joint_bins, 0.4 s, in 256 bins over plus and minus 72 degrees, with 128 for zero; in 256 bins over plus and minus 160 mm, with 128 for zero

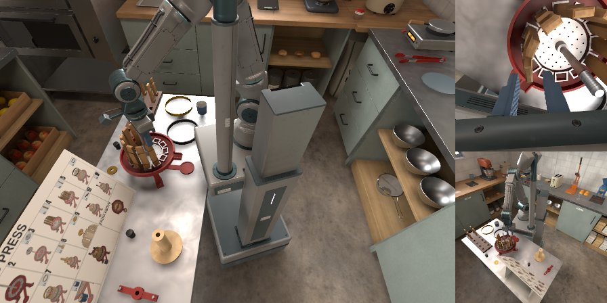R joints -56 13 39 121 -11 49 -12, 52 393 232, 0 1 -100, 92 39 0, 28. Torso joints 500. Base. Camera -516 276 840, 58 -18 -80, -28 -96 1

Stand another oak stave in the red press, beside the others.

140 124 117 131 134 127 141 65 128 128 128 128
